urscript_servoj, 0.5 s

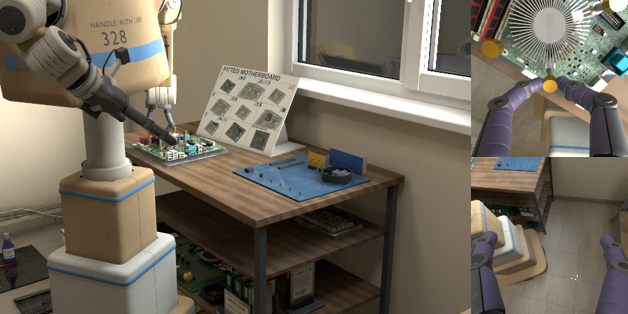R joints 24 89 -24 117 -52 34 153, 323 -312 369, 19 74 -65, 93 -35 -12, 126, tips 0 -74 146, 0 74 147. L joints -6 5 120 93 16 -101 52, -176 552 81, 0 0 -100, 99 15 0, 12, tips 0 15 145, 0 -13 146. Torso joints 627. Base. Camera 921 -1224 651, -39 87 -30, 91 41 -1
servoj([0.4165, 1.5604, -0.4150, 2.0466, -0.9107, 0.5917, 2.6690]) # right
rq_move(0) # right
set_thumb([0.000, -0.074, 0.146]) # right
set_index([0.000, 0.074, 0.147]) # right
servoj([-0.1080, 0.0899, 2.1004, 1.6149, 0.2839, -1.7542, 0.9154]) # left
rq_move(231) # left
set_thumb([0.000, 0.015, 0.145]) # left
set_index([0.000, -0.013, 0.146]) # left
set_torso([0.627])
set_base([0.000, 0.000, 0.0000])

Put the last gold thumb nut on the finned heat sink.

servoj([-0.0606, 0.1198, 2.2574, 1.6154, -0.1467, -1.7531, 0.0673]) # left
rq_move(255) # left
set_thumb([0.000, 0.001, 0.139]) # left
set_index([0.000, 0.007, 0.136]) # left
